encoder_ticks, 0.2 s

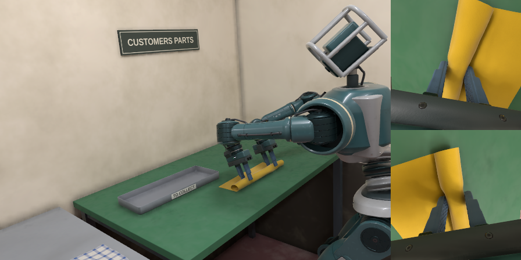R joints 88 26 -106 81 -71 87 -37, 438 -122 26, -38 1 -92, -92 2 38, 29. L joints 86 19 -104 75 109 -89 -38, 443 88 26, -39 3 -92, 92 -2 -39, 29. Torso joints 347. Base. Camera -351 1195 571, 68 -70 -22, -73 -68 -10
3044,2343,847,2967,1241,3033,1627,29,3031,2265,863,2902,3287,1035,1620,29,347,0,0,2048

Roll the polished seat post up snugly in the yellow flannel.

3045,2343,847,2967,1241,3033,1627,43,3031,2264,864,2902,3287,1035,1621,43,346,0,0,2048
